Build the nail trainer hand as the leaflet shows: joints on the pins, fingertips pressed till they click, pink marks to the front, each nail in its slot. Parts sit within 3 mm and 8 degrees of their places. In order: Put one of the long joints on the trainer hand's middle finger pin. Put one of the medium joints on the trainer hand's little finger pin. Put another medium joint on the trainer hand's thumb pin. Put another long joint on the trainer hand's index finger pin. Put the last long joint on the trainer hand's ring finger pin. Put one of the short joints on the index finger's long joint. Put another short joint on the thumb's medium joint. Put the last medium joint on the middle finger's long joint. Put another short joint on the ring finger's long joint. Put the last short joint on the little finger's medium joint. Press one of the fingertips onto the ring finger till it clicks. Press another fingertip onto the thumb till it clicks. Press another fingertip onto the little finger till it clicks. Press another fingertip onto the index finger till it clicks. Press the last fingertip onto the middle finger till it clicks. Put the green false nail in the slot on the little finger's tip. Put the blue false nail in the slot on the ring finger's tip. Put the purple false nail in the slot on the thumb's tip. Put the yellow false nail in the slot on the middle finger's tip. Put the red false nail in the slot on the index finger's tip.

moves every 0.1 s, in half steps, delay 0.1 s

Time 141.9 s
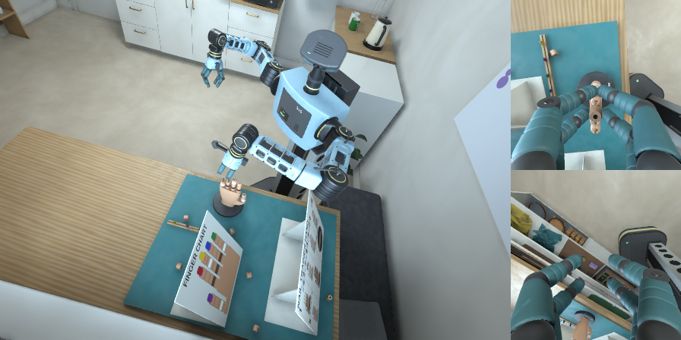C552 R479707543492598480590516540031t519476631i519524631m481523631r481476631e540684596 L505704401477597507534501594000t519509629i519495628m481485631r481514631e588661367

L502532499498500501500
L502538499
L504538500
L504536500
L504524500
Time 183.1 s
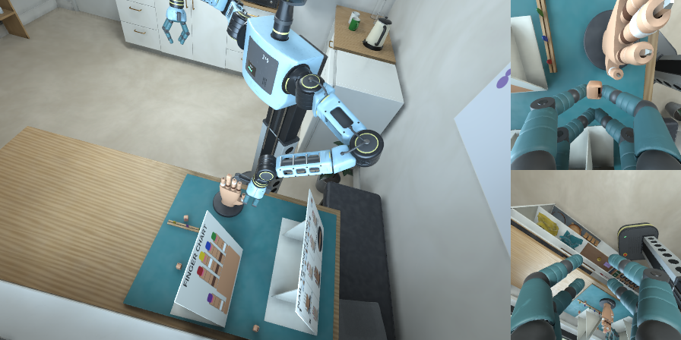C552 R436661554492598480591516539031t519476631i519524631m481523631r481476631e497638606 L532720385489599503531501595011t518512629i519485631m481494631r481503631e606631380

hold
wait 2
L501500502
hold
L501500502498500501500
L502502503493500504500
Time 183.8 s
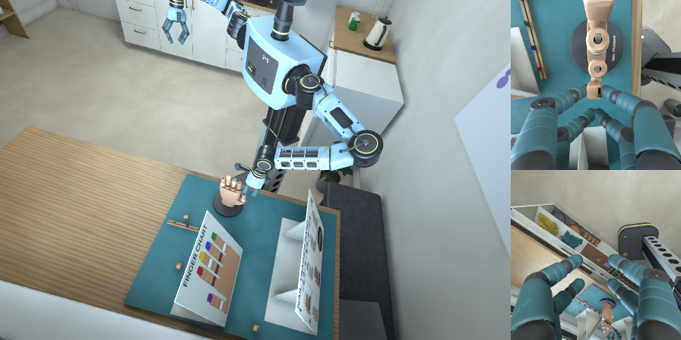C552 R435661554492598480591516539031t519476631i519524631m481523631r481476631e497638606 L531718391490599504534500594011t518512629i519485631m481494631r481503631e605632379

L502506503485500507500
L503510505484500508500
L502512503485500507500
L502516503
L501518502
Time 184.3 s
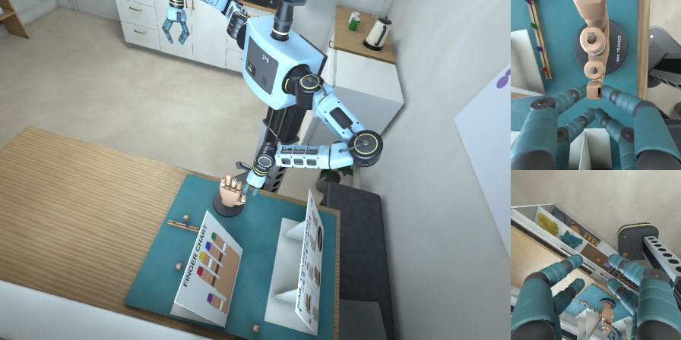C552 R436661554492598480591516539031t519476631i519524631m481523631r481476631e497638606 L531720392486599496534509594011t518512629i519485631m481494631r481503631e606632379

L501520502498500501500
L500518500
L502512499
L503506501t500476487i500541470
hold
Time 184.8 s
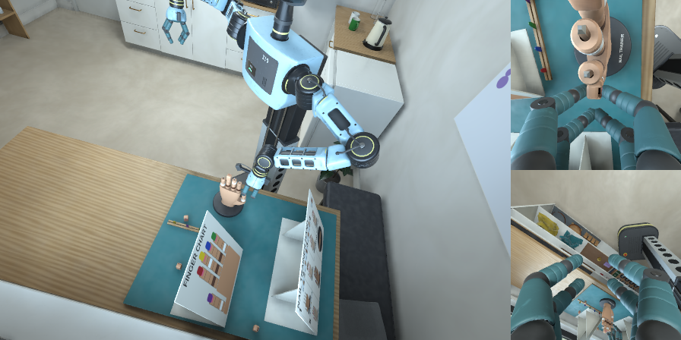C552 R435661554492598480591516539031t519476631i519524631m481523631r481476631e497638606 L531724392485599494534511593011t518512629i519485631m481494631r481503631e604633379

hold
hold
hold
L501508497
L501512497498502501500
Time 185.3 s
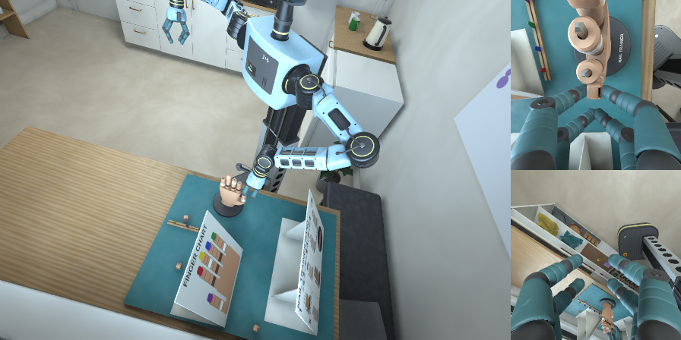C552 R436661554492598480591516539031t519476631i519524631m481523631r481476631e497638606 L531724392485599494534511593011t518512629i519485630m481494631r481503631e604633379

L501518497
L501520497
L501522497
L501522497
hold
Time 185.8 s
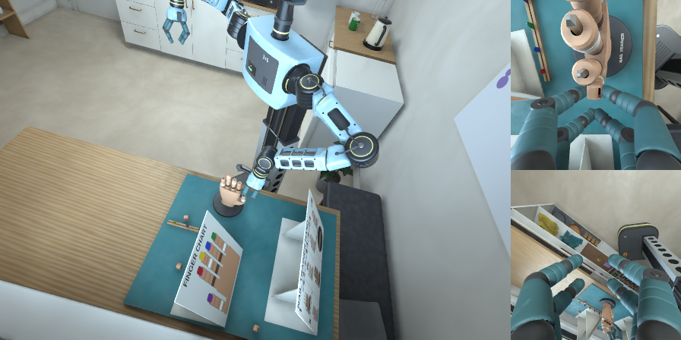C552 R436661554492598480591516539031t519476631i519524631m481523631r481476631e497638606 L531726392484598493535512593011t518512629i519485630m481494631r481503631e604633378

Lt501475485i500540472
L499508498
L501504497
L498500497
L498498497
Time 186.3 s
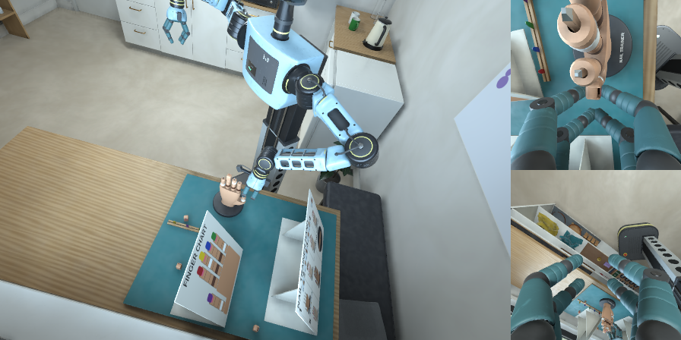C552 R436661554492598480591516539031t519476631i519524631m481523631r481476631e497638606 L531726392484598493535512593011t519511628i519484630m481494631r481503631e604633378

L499498498
L499498498
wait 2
Lt500482491i500531483m500530479r500470478
Lt500495498i500510496m500510495r500490495
Lt500501500i500499500m500499500r500501500
Lt500503500i500497500m500497500r500503500
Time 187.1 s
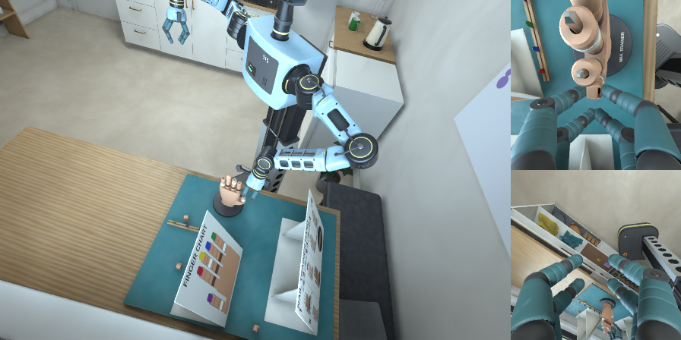C552 R436661554492598480591516539031t519476631i519524631m481523631r481476631e497638606 L531726392485599493535512593013t519513629i519484631m481493631r481504631e603633378

Lt500505500i500495500m500494500r500506500
Lt500513501i500488500m500484500r500518500
Lt500515502i500492500r500517500
Lt500508502i500497500
Lt500499501
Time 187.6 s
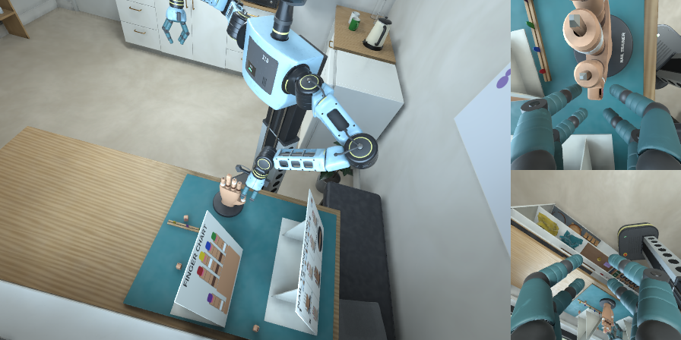C552 R435661554492598480591516539031t519476631i519524631m481523631r481476631e497638606 L531726392484599493535512593037t519527630i519474631m481479631r481520632e603633378

hold
L503496501
L503478501
L503460498
L501446486505504497500
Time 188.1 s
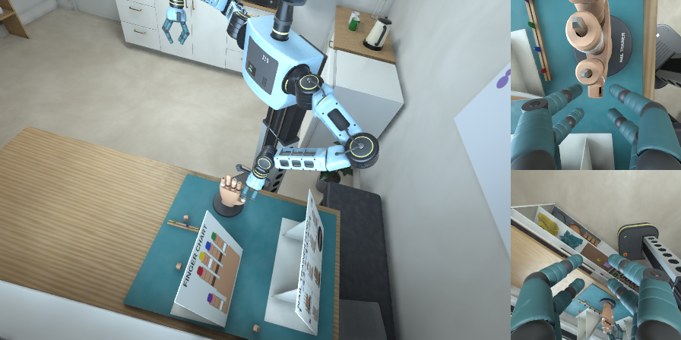C552 R435661554492598480591516539031t519476631i519524631m481523631r481476631e497638606 L531724392485599493535512593032t519524631i519476631m481476631r481524631e604633378

L500440465511506491500
L497428432517510485500
L491416407521514480500
L483408405519516481500
L474404425514516485500
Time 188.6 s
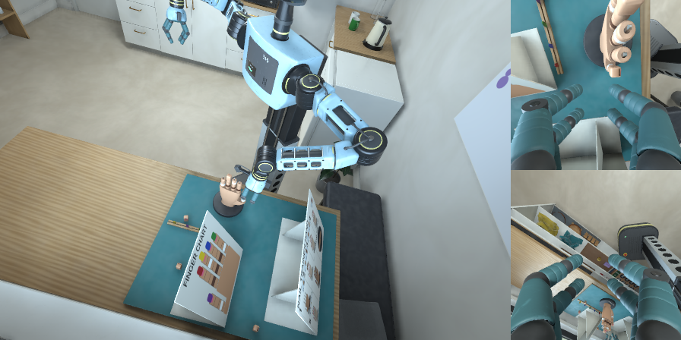C552 R436661554492598480591516539031t519476631i519524631m481523631r481476631e497638606 L531709380493600503541500591032t519524631i519476631m481476631r481524631e607630380

L458404469504514488500
L444404512495512491500
L437412550488512496500
L439426565486510499500
L448448561
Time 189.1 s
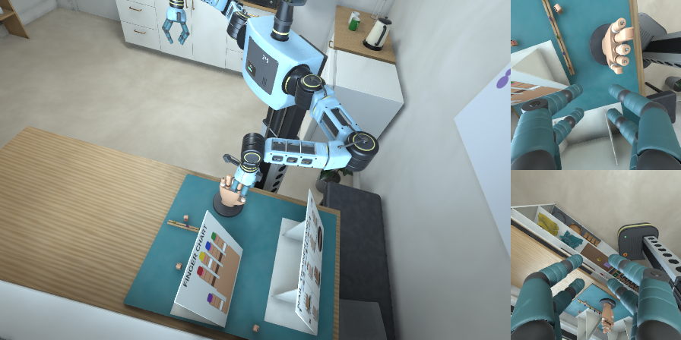C552 R435661554492598480591516539031t519476631i519524631m481523631r481476631e497638606 L521690378500600504550497587032t519524631i519476631m481476631r481524631e598631375

L463466548494504501500
L481484527
hold
hold
hold
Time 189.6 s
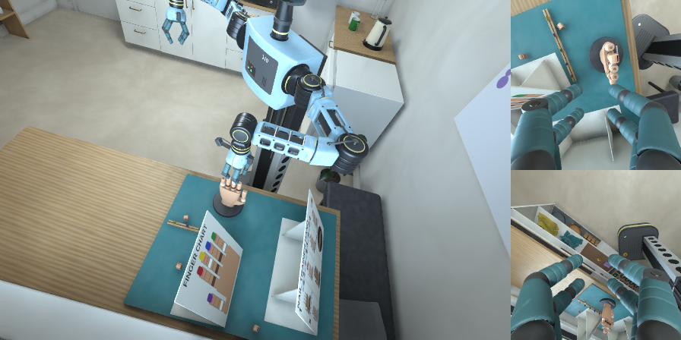C552 R435661554492598480591516539031t519476631i519524631m481523631r481476631e497638606 L514684385500600500552500586032t519524631i519476631m481476631r481524631e590631372

hold
hold
hold
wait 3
B500499501
B503495505
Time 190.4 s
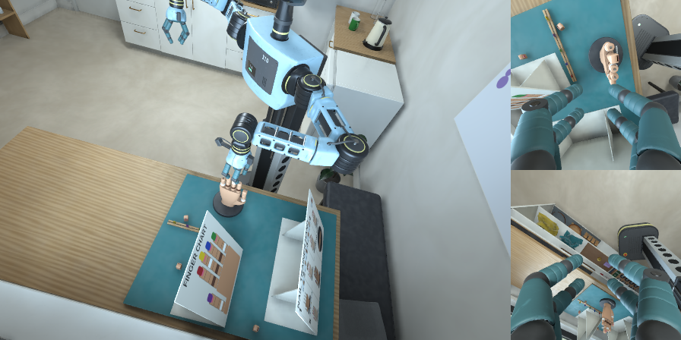C552 R435661554492598480591516539031t519476631i519524631m481523631r481476631e497638606 L514684385500600500552500586032t519524631i519476631m481476631r481524631e590631372

B508487513
B514477522
B519468530
B524461537
B528455544
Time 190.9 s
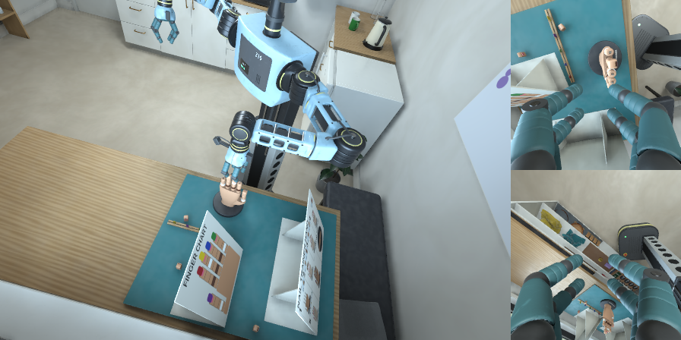C552 R421661550493598480587516546031t519476631i519524631m481523631r481476631e481638607 L512684388499600500545500589032t519524631i519476631m481476631r481524631e588631379

B532450549
B534446553
B536444556
B537443557
B537443556
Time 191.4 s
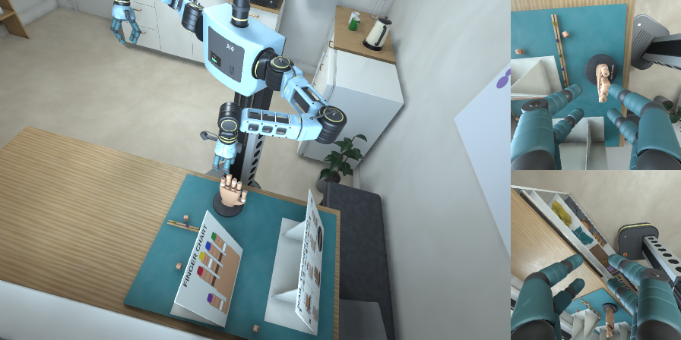C552 R382661537497598479577516562031t519476631i519524631m481523631r481476631e433638604 L503684395500600500527500596032t519524631i519476631m481476631r481524631e580631400

B535445554
B533449551
B530453547
B526459541
B521466534
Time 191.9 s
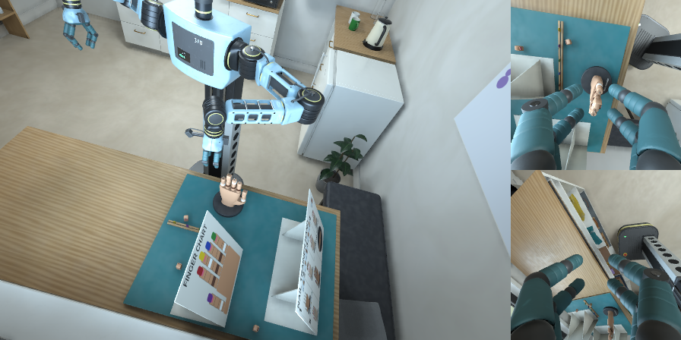C552 R346662516502598479564515575031t519476631i519524631m481523631r481476631e383638591 L492684400500600500508500600032t519524631i519476631m481476631r481524631e567631420

B516473526
B511482517
B505491508
hold
hold
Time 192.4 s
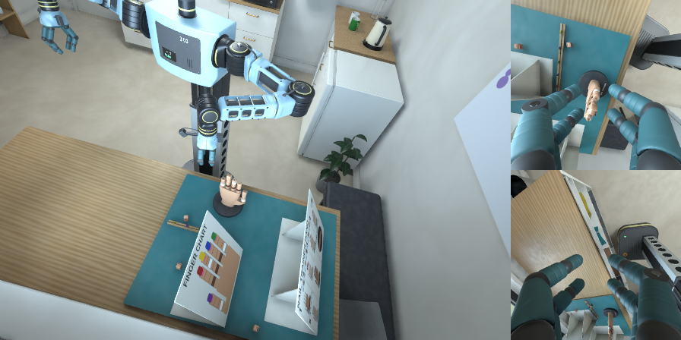C552 R335662507503598479558515580031t519476631i519524631m481523631r481476631e362638583 L488684401500600500501500600032t519524631i519476631m481476631r481524631e561631428

hold
hold
hold
L494490488
L492488472
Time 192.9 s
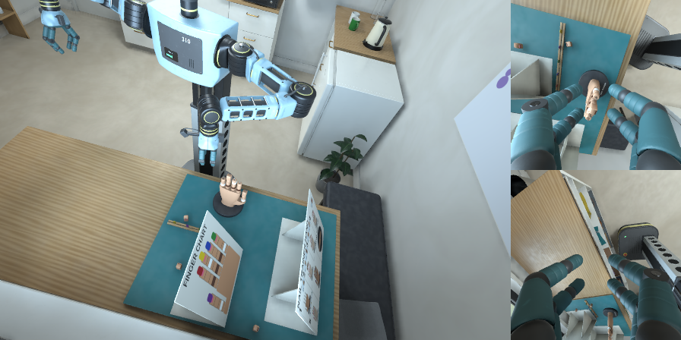C552 R335661507503598479558515580031t519476631i519524631m481523631r481476631e362638583 L488684401500600500502500600032t519524631i519476631m481476631r481524631e560631428

L481510446498498496500
L465544428496498490500
L449584419492496476500
L439612421488494464500
L439632431483492454500
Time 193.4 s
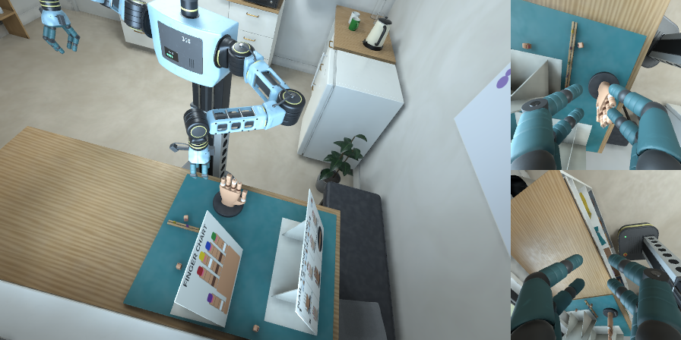C552 R336661507503598479558516580031t519476631i519524631m481523631r481476631e362638583 L482692388508600499500501600032t519524631i519476631m481476631r481524631e551634420

L443644443481492450500
L456652460481494450500
L468654472481496452500
L480646484486498460500
L488630492488500468500
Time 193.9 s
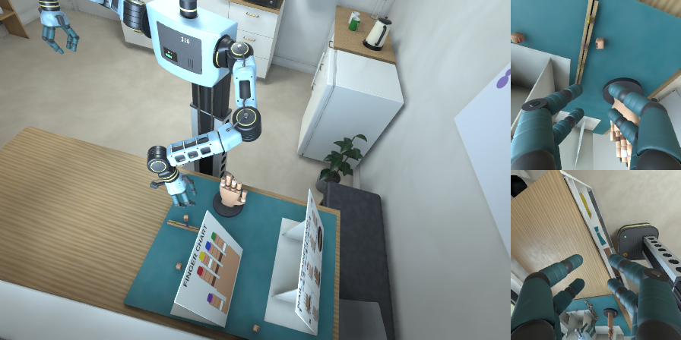C552 R335661507503598479558516580031t519476631i519524631m481523631r481476631e362638583 L473723377543590491497511599032t519524631i519476631m481476631r481524631e519647409

L494602498492500478500
L498574500
L500542500
hold
L502506502
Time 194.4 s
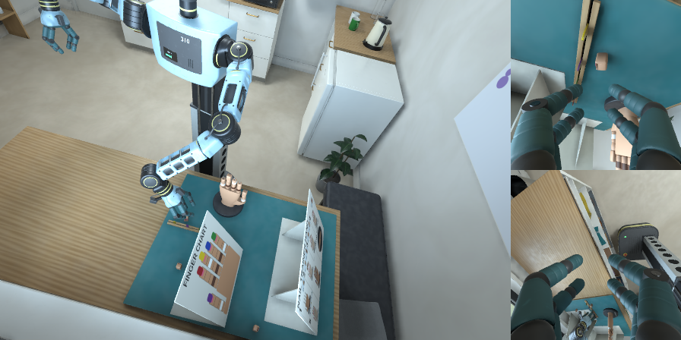C552 R335661507503598479558516580031t519476631i519524631m481523631r481476631e363638583 L471740376554583488498515599032t519524631i519476631m481476631r481524631e502657413

hold
hold
hold
L502516500
L504532502500498500500
L504548502
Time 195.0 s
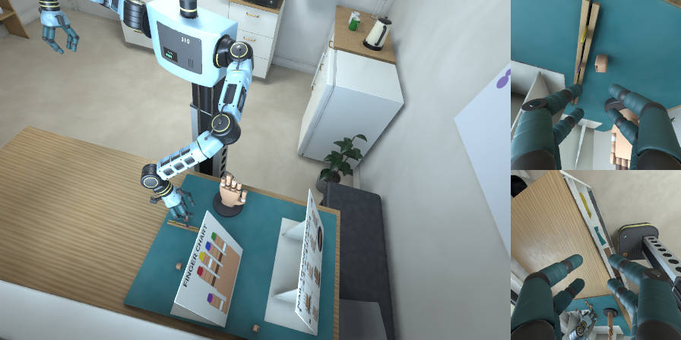C552 R335661507503598479558516580031t519476631i519524631m481523631r481476631e362638583 L471741376554583488498516599032t519524631i519476631m481476631r481524631e501658413

L504554502
L502550502498500500500
L502540500
L502524502
hold
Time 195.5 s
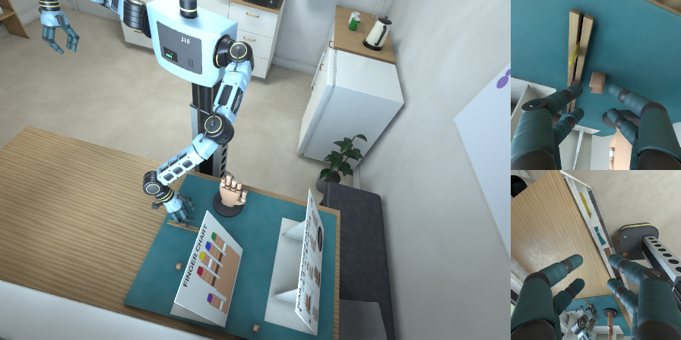C552 R335661507503598479558516580031t519476631i519524631m481523631r481476631e362638583 L471752376555583488497516599032t519524631i519476631m481476631r481524631e495663417

hold
L504500500
hold
hold
hold
